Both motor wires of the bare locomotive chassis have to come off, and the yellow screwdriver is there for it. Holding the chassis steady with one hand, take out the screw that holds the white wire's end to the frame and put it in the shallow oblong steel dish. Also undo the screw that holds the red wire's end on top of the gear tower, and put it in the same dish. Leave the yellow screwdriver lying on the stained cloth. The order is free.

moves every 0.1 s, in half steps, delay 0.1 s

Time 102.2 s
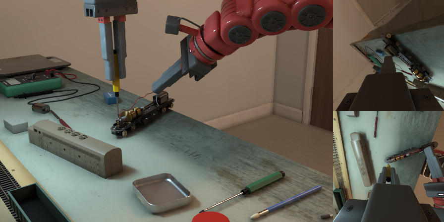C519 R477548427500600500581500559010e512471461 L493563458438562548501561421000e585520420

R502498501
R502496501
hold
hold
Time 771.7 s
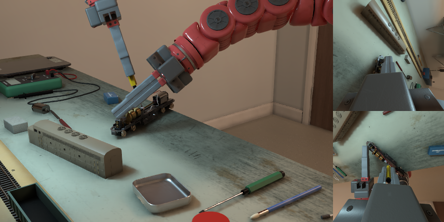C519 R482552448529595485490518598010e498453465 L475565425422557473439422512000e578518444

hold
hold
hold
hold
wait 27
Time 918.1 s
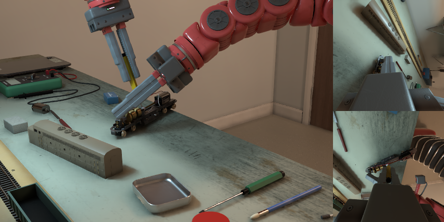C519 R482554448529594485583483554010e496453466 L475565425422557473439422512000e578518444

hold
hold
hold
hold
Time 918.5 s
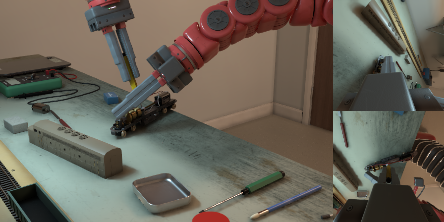C519 R482554448529595485580485558010e496453466 L475565425422557473439422512000e578518444

R500498500492472504500
R502498501483444509500
R503498500477422513500
R503498500475416513500
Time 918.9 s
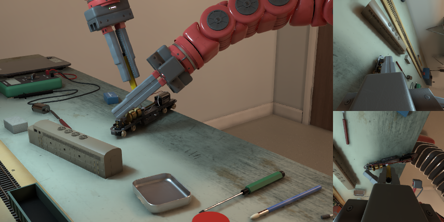C519 R482554448529594485572488568010e495453466 L475565425422557473439422512000e578518444

R503496500475414513500
R503496500475418513500
R502498501481440508500
R502498501489466504500
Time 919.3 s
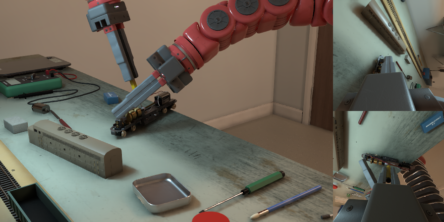C519 R482554447529595485533504594010e494451467 L475565425422557473439422512000e578518444

hold
hold
hold
hold
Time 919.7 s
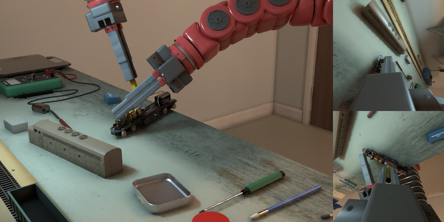C519 R482554448529594485519509598010e494452467 L475565425422557473439422512000e578518444

hold
hold
hold
R503498500491472505500
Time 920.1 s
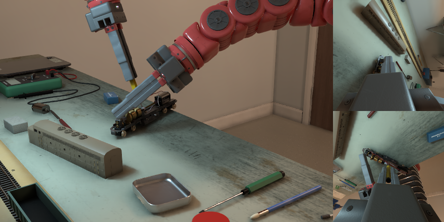C519 R482554448529594485519509598010e494452467 L475565425422557473439422512000e578518444

R503498500483444509500
R502498501476424511500
R502498501475416513500
R503498502473414515500
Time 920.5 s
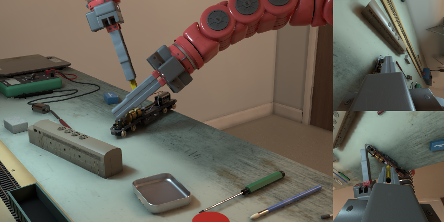C519 R482554448529594485495517598010e494451467 L475565425422557473439422512000e578518444

R503498500475418513500
R503498500483440509500
hold
hold
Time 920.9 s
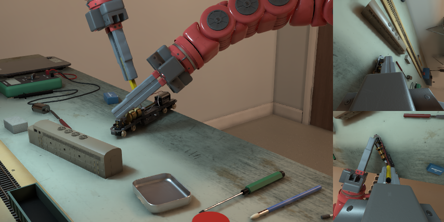C519 R482554448529595485452528583010e493451468 L475565425422557473439422512000e578518444

hold
hold
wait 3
R504498501
hold
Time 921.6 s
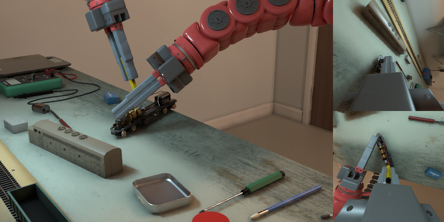C519 R482554448529595486447528580010e493451468 L475565425422557473439422512000e578518444

hold
hold
hold
R504498501491472505500
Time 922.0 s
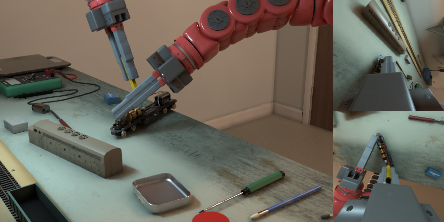C519 R482554448529595486447528580010e493451468 L475565425422557473439422512000e578518444

R503498500483444509500
R502498501476422511500
R502498501475416513500
R500498503472414513500
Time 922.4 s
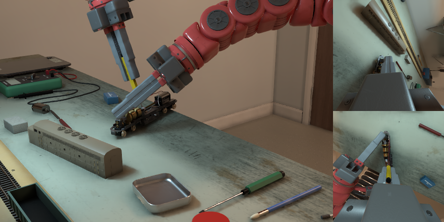C519 R482554448529595485425532558010e493450468 L475565425422557473439422512000e578518444

R503498500475418513500
R501498498483440509500
R501498498491466505500
hold
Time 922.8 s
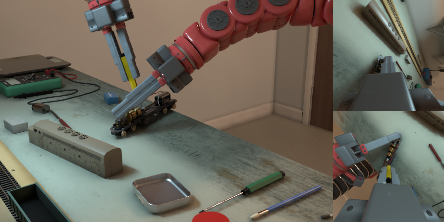C519 R482554448529595486407532518010e492450469 L475565425422557473439422512000e578518444

hold
hold
hold
R504498501491474505500
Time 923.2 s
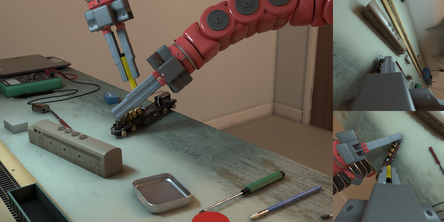C519 R482554448529594485406531515010e492450469 L475565425422557473439422512000e578518444

R503498500483446509500
R503498500477424513500
R500500500475416513500
R501500498473412515500
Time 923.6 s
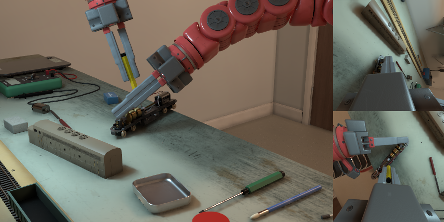C519 R482554448529594485405527485010e492450469 L475565425422557473439422512000e578518444

R503500500473416515500
R501500498481440511500
hold
hold
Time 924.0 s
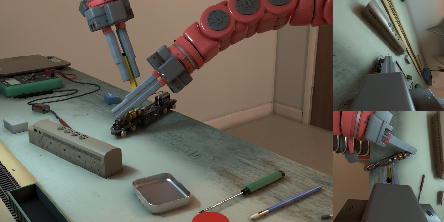C519 R482554448530594485419517444010e492450469 L475565425422557473439422512000e578518444

hold
R500500500499500502500
hold
hold
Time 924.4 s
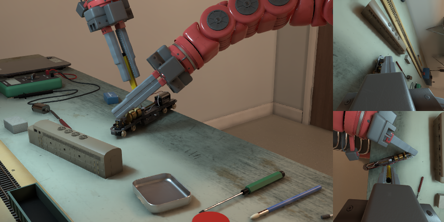C519 R482554448530594485421516441010e492451469 L475565425422557473439422512000e578518444

hold
R501500498492474507500
R503500500483446512500
R501500498476424514500
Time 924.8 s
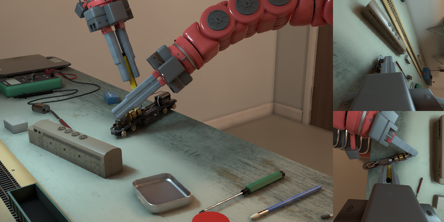C519 R482554448530594485425514435010e491451470 L475565425422557473439422512000e578518444

R501500498473416515500
R501500498473414515500
R501500498473418515500
R501500498481442511500
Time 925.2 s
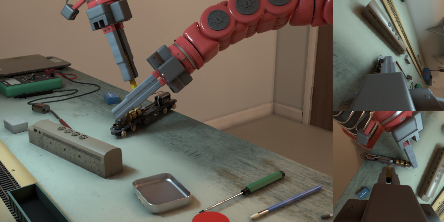C519 R482554448530594485462498408010e491451470 L475565425422557473439422512000e578518444

R501500498489468507500
hold
hold
hold
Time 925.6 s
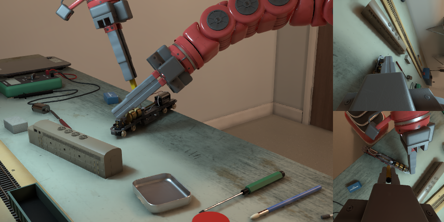C519 R482554448530594485481491402010e491451470 L475565425422557473439422512000e578518444

hold
R503498500
R503496500
R503492502
R505490504
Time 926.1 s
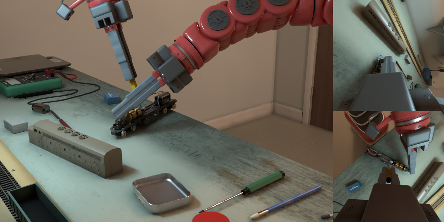C519 R482554448529594485481490402010e491450471 L475565425422557473439422512000e578518444

R505490504
hold
hold
hold
